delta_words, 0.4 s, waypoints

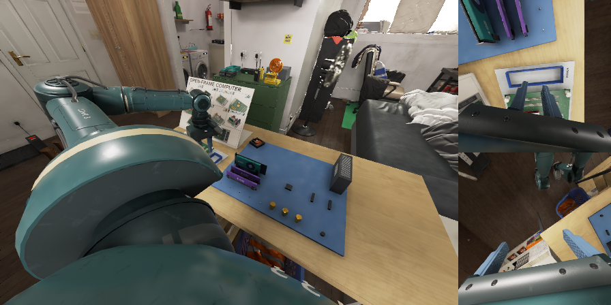R 397 202 -148, 0 100 1, -54 -1 84, 110. L -96 397 487, 0 100 0, -85 0 -52, 28. Base. Head 57 40. Camera 497, 0 64 77, 100 0 0

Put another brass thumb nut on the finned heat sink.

R right 0 L right 116 down 12 near 100 tipaway 0 B500500500
